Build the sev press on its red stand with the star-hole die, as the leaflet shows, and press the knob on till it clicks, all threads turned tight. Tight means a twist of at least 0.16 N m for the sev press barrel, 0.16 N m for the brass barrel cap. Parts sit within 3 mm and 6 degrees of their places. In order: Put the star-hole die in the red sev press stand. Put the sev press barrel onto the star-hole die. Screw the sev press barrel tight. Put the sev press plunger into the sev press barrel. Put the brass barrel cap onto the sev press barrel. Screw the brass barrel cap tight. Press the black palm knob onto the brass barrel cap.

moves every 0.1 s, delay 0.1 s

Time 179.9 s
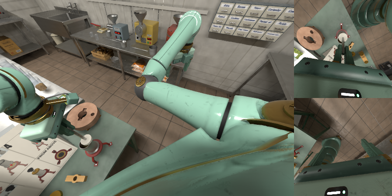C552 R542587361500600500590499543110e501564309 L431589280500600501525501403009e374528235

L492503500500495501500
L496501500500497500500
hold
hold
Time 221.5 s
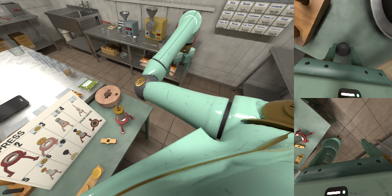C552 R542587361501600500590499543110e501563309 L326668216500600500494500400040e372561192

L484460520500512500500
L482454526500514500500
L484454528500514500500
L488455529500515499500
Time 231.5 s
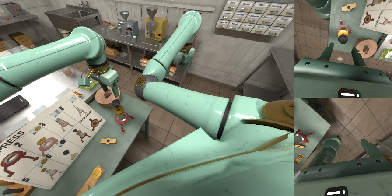C552 R542587361501600500590499543110e501564309 L460588325500600500414500551057e408538273

hold
hold
hold
hold
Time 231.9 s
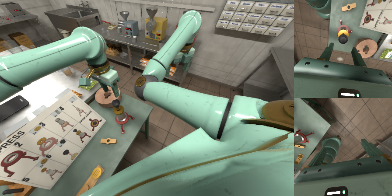C552 R542587361501600500590499543110e501564309 L460588325500600500414500551057e408538273

hold
hold
hold
hold
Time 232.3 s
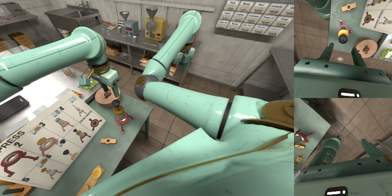C552 R542587361500600500590499543110e501564309 L460588325500600500414500551057e408538273

done
